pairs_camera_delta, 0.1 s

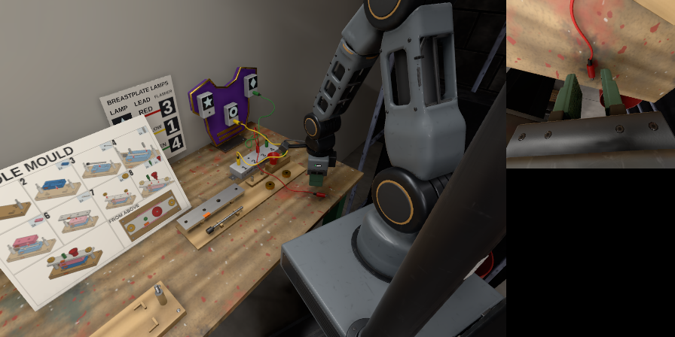R 188 28 823, 7 77 64, 21 -64 74, 28. Base. Camera 618, -2 -77 -63

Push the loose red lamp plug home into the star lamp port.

position x=+4 y=+10 z=+3 rotation rx=-2.1 ry=+1.1 rz=-4.0 | base forward=+0 left=+0 turn_left=+0.0
